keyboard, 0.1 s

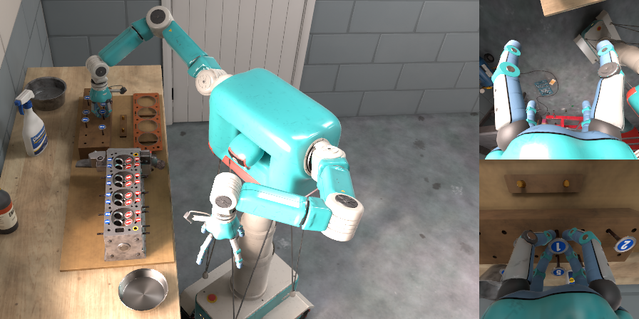R -444 1334 1673, 0 100 -2, -60 -1 -80, 18, tips 0 -16 124, 16 0 124, 0 15 124, -15 0 124. L 37 1129 879, 0 100 0, -66 0 75, 126, tips 0 73 123, 73 0 123, 0 -73 123, -73 0 123. Base. Camera 1441, 5 68 73, 100 -8 0

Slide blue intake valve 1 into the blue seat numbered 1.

R> r16 x10 thumb 0 4 0 index -1 0 0 middle 0 -2 0 ring 2 0 0
